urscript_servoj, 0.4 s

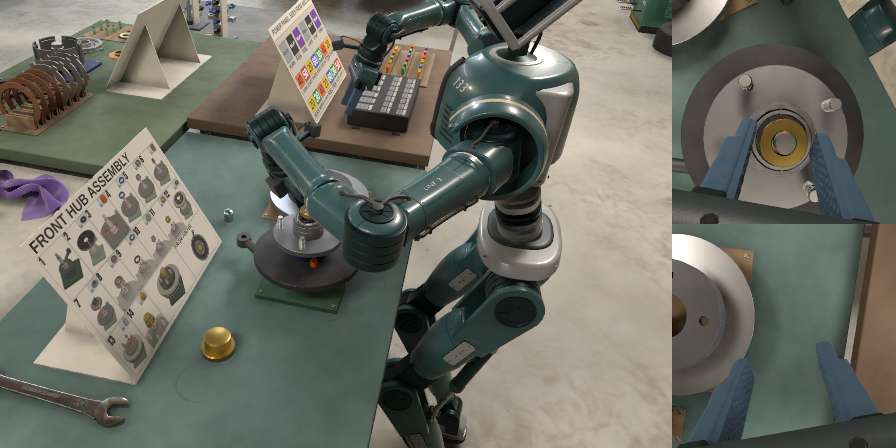R joints 110 72 -105 132 -96 73 41, 393 -246 195, 31 12 -94, 35 -94 0, 48. L joints 82 64 -77 110 -67 93 -82, 368 228 185, -28 -32 -91, -77 64 0, 42. Torso joints 407. Base. Camera 126 1195 845, 15 -81 -57, -97 -23 6
servoj([1.9198, 1.2620, -1.8380, 2.3115, -1.6671, 1.2827, 0.7120]) # right
rq_move(143) # right
servoj([1.4236, 1.1086, -1.3521, 1.9276, -1.1658, 1.6215, -1.4232]) # left
rq_move(158) # left
set_torso([0.407])
set_base([0.000, 0.000, 0.0000])

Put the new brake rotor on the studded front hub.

servoj([1.8140, 1.0159, -1.8689, 2.2492, -1.7906, 1.2759, 1.0988]) # right
rq_move(250) # right
servoj([1.4728, 1.0825, -1.3229, 1.9757, -1.1634, 1.5688, -1.1320]) # left
rq_move(251) # left
